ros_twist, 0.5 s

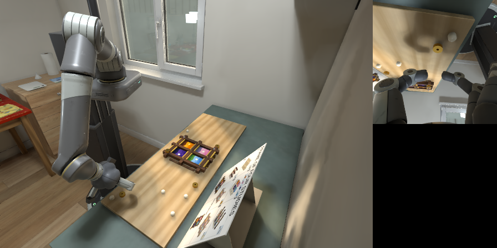R 267 -394 87, 19 52 -83, -95 31 -2, 29, tips 0 -28 158, 30 125 157, 0 25 160, -30 123 159. Base. Camera 622 -885 729, -15 83 -54, 98 19 1

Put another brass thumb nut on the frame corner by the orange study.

twist: {linear: {x: -0.012, y: -0.020, z: -0.002}, angular: {x: -0.69, y: 0.22, z: 0.11}}
gripper: {position: 0.030}
thumb: {thumb_x: 0.000, thumb_y: 0.000, thumb_z: 0.000}
index: {index_x: 0.000, index_y: 0.000, index_z: 0.000}
middle: {middle_x: 0.000, middle_y: 0.000, middle_z: 0.000}
ring: {ring_x: 0.000, ring_y: 0.000, ring_z: 0.000}
cmd_vel: {linear: {x: 0.000, y: 0.000}, angular: {z: 0.000}}
